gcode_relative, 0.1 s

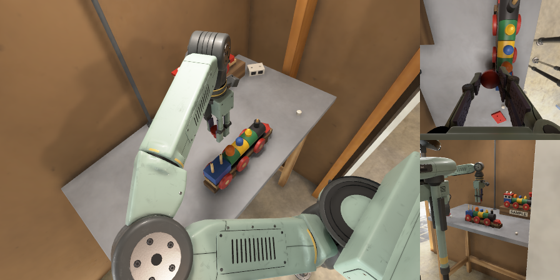R 592 -43 174, 0 1 -100, -100 -1 0, 34. Base. Camera 303 227 667, 46 -38 -81, -72 -69 -9

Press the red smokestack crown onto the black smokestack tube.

G91 G1 X-8.5 Y-25.6 Z1.4 A0.0 B0.0 C0.0 S24.6
